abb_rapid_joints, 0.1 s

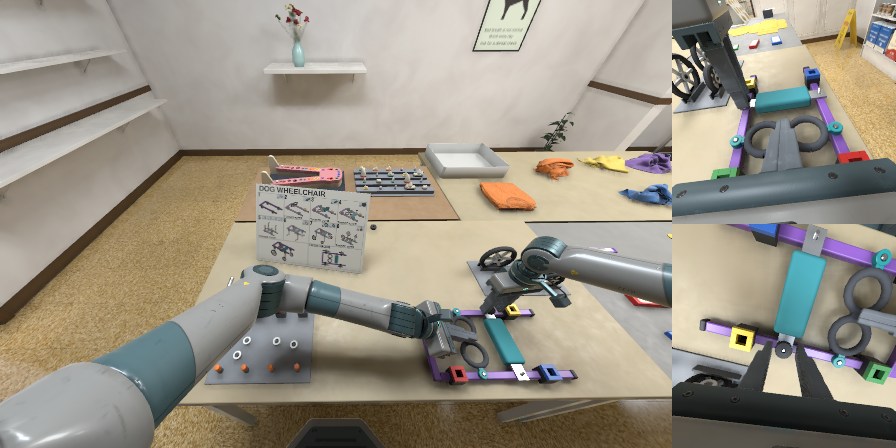R joints 72 75 -99 109 -104 67 -150, 468 -487 45, 0 0 -100, -13 99 0, 38. L joints 55 -5 -104 89 -153 23 -149, 382 -383 43, 1 -87 -49, -100 -1 0, 0. Torso joints 806. Base. Head 0 43. Camera 137 -3 711, 73 0 -68, 0 -100 0
T_ROB_R: MoveAbsJ [71.6,75.0,-98.9,109.1,-104.2,66.7,-150.0], vmax, fine, tool0;
T_ROB_R: g_MoveTo 38.2;
T_ROB_L: MoveAbsJ [54.8,-4.8,-103.9,88.7,-152.6,22.5,-149.1], vmax, fine, tool0;
T_ROB_L: g_MoveTo 0.0;
Set_torso [805.9];
Set_base [0.0,0.0,0.0];
Set_head [-0.1,42.8];

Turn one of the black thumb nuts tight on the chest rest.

T_ROB_R: MoveAbsJ [72.2,75.0,-99.5,109.0,-104.0,66.5,-168.5], vmax, fine, tool0;
T_ROB_L: MoveAbsJ [55.0,-5.1,-104.4,88.1,-152.1,22.9,-149.0], vmax, fine, tool0;
Set_base [0.0,-0.1,0.0];
